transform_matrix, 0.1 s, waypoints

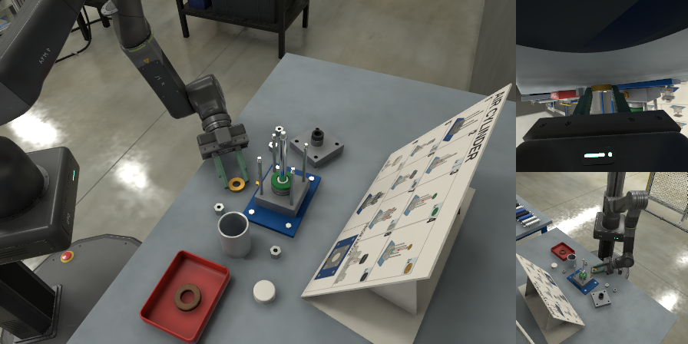R 547 -76 16, 10 -88 -46, 99 11 0, 36. Base. Camera 501 -616 660, 12 64 -76, 97 -23 -4
matrix: -0.048 0.994 0.101 0.547 0.454 0.112 -0.884 -0.076 -0.890 0.003 -0.456 0.016; gripper: 0.036
base: 0.000 0.000 0.000

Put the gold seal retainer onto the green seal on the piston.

matrix: -0.056 0.992 0.109 0.551 0.454 0.122 -0.883 -0.078 -0.889 0.000 -0.457 0.049; gripper: 0.026
base: 0.001 0.000 0.000
